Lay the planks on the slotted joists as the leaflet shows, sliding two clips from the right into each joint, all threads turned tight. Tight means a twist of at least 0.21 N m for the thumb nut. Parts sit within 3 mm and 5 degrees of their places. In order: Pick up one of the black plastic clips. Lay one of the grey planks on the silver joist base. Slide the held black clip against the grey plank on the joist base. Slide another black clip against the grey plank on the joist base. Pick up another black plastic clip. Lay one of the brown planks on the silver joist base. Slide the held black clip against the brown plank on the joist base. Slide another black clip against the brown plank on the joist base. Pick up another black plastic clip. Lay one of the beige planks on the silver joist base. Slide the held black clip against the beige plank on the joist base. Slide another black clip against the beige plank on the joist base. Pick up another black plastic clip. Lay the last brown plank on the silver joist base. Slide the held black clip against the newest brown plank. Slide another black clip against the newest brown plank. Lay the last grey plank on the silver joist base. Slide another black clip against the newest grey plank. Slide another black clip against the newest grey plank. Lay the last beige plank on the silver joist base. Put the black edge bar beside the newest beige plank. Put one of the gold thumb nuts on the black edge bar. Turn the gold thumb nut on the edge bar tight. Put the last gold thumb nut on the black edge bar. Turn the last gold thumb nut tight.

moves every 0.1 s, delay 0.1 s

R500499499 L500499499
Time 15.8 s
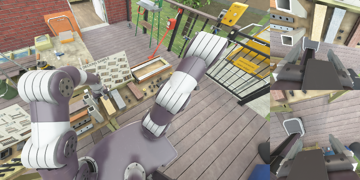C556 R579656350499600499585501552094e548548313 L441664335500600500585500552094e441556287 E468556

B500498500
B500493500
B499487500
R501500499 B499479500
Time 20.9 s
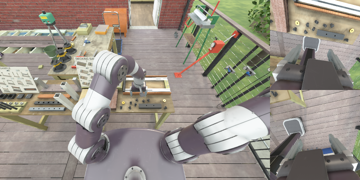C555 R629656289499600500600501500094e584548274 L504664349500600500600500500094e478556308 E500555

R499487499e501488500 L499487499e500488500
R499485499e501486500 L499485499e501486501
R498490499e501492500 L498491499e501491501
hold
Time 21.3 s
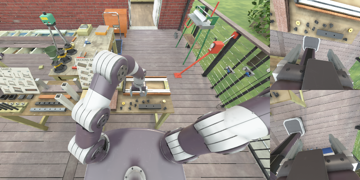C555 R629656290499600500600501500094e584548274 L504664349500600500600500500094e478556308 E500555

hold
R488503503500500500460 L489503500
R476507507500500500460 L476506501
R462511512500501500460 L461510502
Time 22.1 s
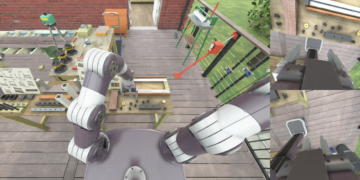C555 R608663297499600499600501498035e575546280 L482671351500600499600500500094e467557313 E500555

R448516517501501501500 L446515504
R448516518501501501500 L446515504501501501500
R448516518 L446515504
R447516517501501501500 L445516503
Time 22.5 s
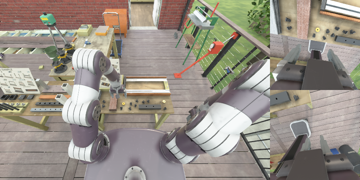C555 R587670304500600499600500497035e568548288 L460677353500600500600500499094e454560318 E500555

R447515517501502501500 L445515504
R447515518 L446515504
R447516518 L446515504
R447516518501501501500 L446515504
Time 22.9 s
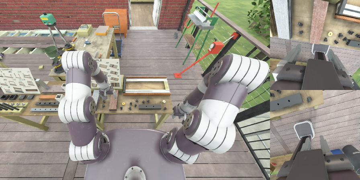C555 R566677312500600499600500495035e559552300 L439684355501600500600499499094e441566322 E500555

R448515518 L446515504
R448514519500501500500 L446515504500501501500
R448513520500501501500 L446515504
R448513520501501501500 L447515504
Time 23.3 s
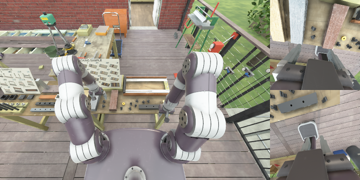C555 R545685318501600499600499493035e542559312 L417690357501600500600499498094e426574324 E500555

R448513520501501501500 L449514503
R448513520 L457511502
R447513521500501501500 L469508502
R447514521501502502500 L484504502
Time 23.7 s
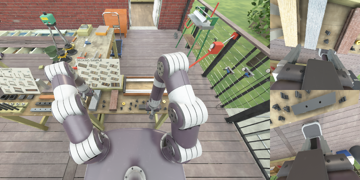C555 R525691326501600499600499492035e525565319 L398696358501600500600499498094e416582324 E500555

R448514521 L495500500
R448513521500501501500
R448513520500501500500
R447514519 L501499499
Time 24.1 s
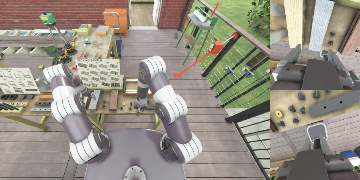C555 R503698333500600499600500490035e510573320 L395697358500600500600500498094e415582323 E500555

R448516518501501501500
R448516518
R449516518500501501500
R450515518
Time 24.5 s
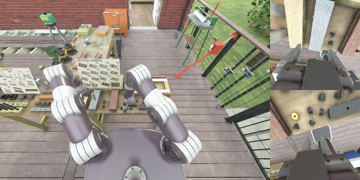C555 R482705341501600499599499489035e498585319 L395697359500600500600500498094e416582323 E500555

R453515516501501501500
R464515512501501501500
R478514507
R491508504
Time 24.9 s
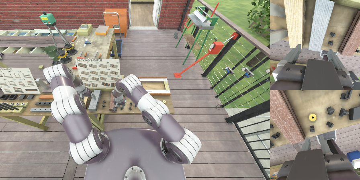C555 R466711347501600499599499487035e492597318 L396697359500600500600500498094e416582323 E500555

R498503501
hold
hold
hold
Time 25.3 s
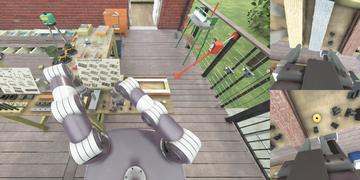C555 R464713348500600500599500487035e492599318 L395697359500600500600500498094e416582323 E500555

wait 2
R502498499 L502498499
hold
L502498498
hold
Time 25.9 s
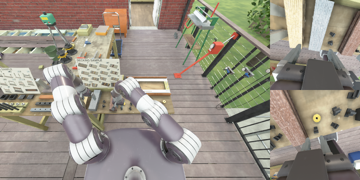C555 R464713348500600500599500487035e492598318 L396697359500600500600500498094e416582323 E500555

hold
L502509505500500500490
R501500499500500500495 L503520511
R504509500 L505533518
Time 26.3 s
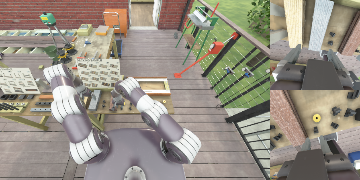C555 R464713348500600500599500487034e492598318 L396700360500600500600500498084e416586326 E500555

R506519500 L505539522
R507526500 L505538518
R506526500501500501500 L503532510
R505523499 L502526503
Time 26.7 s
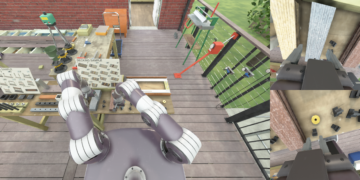C555 R466721348500600499599500487030e492606319 L398715367500600499600500498084e416603330 E500555

R503518498 L501521500
R501510499 L501512499
hold
hold
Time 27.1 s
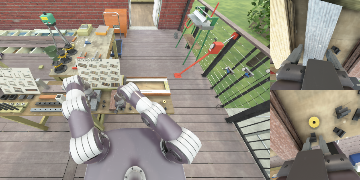C555 R467728348500600500599500487030e492611320 L398723368500600499600500498084e416608331 E500555

R501499499500500500470 L501498499501500500460
L501498499501500500460
L501498499500500500460
L501499499500501500490
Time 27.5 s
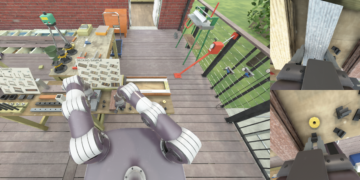C555 R467728348500600500599500487019e492611320 L398722368500600500600500498067e416608331 E500555

L501499499500501500490
L501499499500500500490
hold
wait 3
R501486499 L501487499
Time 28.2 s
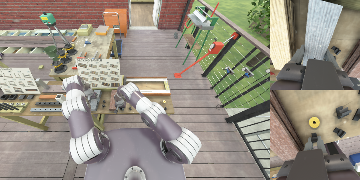C555 R466728348500600500599500487019e492611320 L398722368500600500600500497068e416608331 E500555

R502472500 L502475499
R505458501500499500500 L508465500
R513454501500496500500 L518464498
R528464506500490500500 L534474497
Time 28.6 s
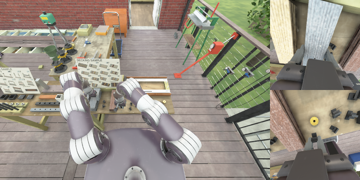C555 R469713348499600501599501490019e495597319 L401711368500600500600500498068e419597330 E500555

R543479511500485499500 L549487497
R553492515500482499500 L557496497
R556497516500480499500 L558498497500500500500
R557499515500479499500 L557498496
